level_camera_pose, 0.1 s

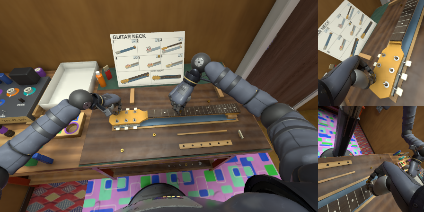R 94 517 351, 0 100 0, -71 0 -71, 1, tips 16 35 124, 16 57 125, 7 45 63, -10 43 56, -22 42 51. L -208 569 379, -1 100 0, -51 -1 -86, 1, tips 16 -36 124, 16 -58 125, 7 -45 62, -10 -43 56, -22 -42 51. Base. Head -9 54. Camera 1492, 0 81 59, 100 0 0
R524629338500600500429500429001t500500500i500500500m500500500r500500500l500500500 L448642345499600500449499414001t500500500i500500500m500500500r500500500l500500500 B500500500 E500500

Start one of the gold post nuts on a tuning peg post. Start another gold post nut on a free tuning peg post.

R524629338500600500429500429000t501511496i502489495m500500501l501500500 L448643345500600500419500441000t500484494i502514495l501501501
